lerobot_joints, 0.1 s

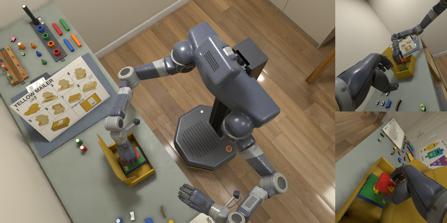R joints 19 77 -65 72 88 -75 -45, 552 16 990, 16 1 -99, 1 100 1, 50, tips 16 14 124, 21 78 126, 4 79 126, -12 77 121, -27 75 110. L joints 90 73 -60 90 137 -85 -59, 404 322 1112, 25 -52 -82, -34 74 -57, 49, tips 14 -15 124, 21 -79 125, 4 -79 125, -13 -79 122, -27 -82 110. Torso joints 549. Base. Camera 474 380 2372, -14 -32 -94, -85 53 -5
{"right_j1.pos": 18.5, "right_j2.pos": 77.0, "right_j3.pos": -65.0, "right_j4.pos": 71.9, "right_j5.pos": 87.7, "right_j6.pos": -74.9, "right_j7.pos": -44.9, "right_grip.pos": 52, "right_thumb_x.pos": 15.5, "right_thumb_y.pos": 13.7, "right_thumb_z.pos": 124.4, "right_index_x.pos": 21.3, "right_index_y.pos": 78.4, "right_index_z.pos": 125.8, "right_middle_x.pos": 4.1, "right_middle_y.pos": 78.8, "right_middle_z.pos": 125.5, "right_ring_x.pos": -12.1, "right_ring_y.pos": 76.9, "right_ring_z.pos": 121.3, "right_little_x.pos": -27.4, "right_little_y.pos": 74.9, "right_little_z.pos": 109.5, "left_j1.pos": 89.8, "left_j2.pos": 72.7, "left_j3.pos": -60.3, "left_j4.pos": 89.9, "left_j5.pos": 137.0, "left_j6.pos": -85.4, "left_j7.pos": -58.9, "left_grip.pos": 51, "left_thumb_x.pos": 14.5, "left_thumb_y.pos": -14.7, "left_thumb_z.pos": 124.0, "left_index_x.pos": 21.4, "left_index_y.pos": -79.0, "left_index_z.pos": 124.7, "left_middle_x.pos": 4.3, "left_middle_y.pos": -79.0, "left_middle_z.pos": 125.1, "left_ring_x.pos": -12.9, "left_ring_y.pos": -79.2, "left_ring_z.pos": 121.9, "left_little_x.pos": -27.5, "left_little_y.pos": -82.0, "left_little_z.pos": 109.6, "t1.pos": 549.4, "forward.pos": 0.0, "left.pos": 0.0, "turn_left.pos": 0.0}

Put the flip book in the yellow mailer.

{"right_j1.pos": 17.9, "right_j2.pos": 76.8, "right_j3.pos": -64.9, "right_j4.pos": 71.3, "right_j5.pos": 87.3, "right_j6.pos": -74.4, "right_j7.pos": -45.3, "right_grip.pos": 36, "right_thumb_x.pos": 16.5, "right_thumb_y.pos": 31.5, "right_thumb_z.pos": 121.4, "right_index_x.pos": 20.9, "right_index_y.pos": 68.0, "right_index_z.pos": 124.1, "right_middle_x.pos": 4.2, "right_middle_y.pos": 71.9, "right_middle_z.pos": 123.8, "right_ring_x.pos": -12.6, "right_ring_y.pos": 75.5, "right_ring_z.pos": 121.8, "right_little_x.pos": -27.3, "right_little_y.pos": 75.6, "right_little_z.pos": 109.5, "left_j1.pos": 89.8, "left_j2.pos": 72.7, "left_j3.pos": -60.3, "left_j4.pos": 90.0, "left_j5.pos": 137.0, "left_j6.pos": -85.4, "left_j7.pos": -58.9, "left_grip.pos": 52, "left_thumb_x.pos": 14.7, "left_thumb_y.pos": -15.3, "left_thumb_z.pos": 124.0, "left_index_x.pos": 21.4, "left_index_y.pos": -79.2, "left_index_z.pos": 124.7, "left_middle_x.pos": 4.4, "left_middle_y.pos": -79.1, "left_middle_z.pos": 125.0, "left_ring_x.pos": -12.9, "left_ring_y.pos": -79.4, "left_ring_z.pos": 121.9, "left_little_x.pos": -27.7, "left_little_y.pos": -81.3, "left_little_z.pos": 109.6, "t1.pos": 549.4, "forward.pos": 0.0, "left.pos": -0.1, "turn_left.pos": 0.0}
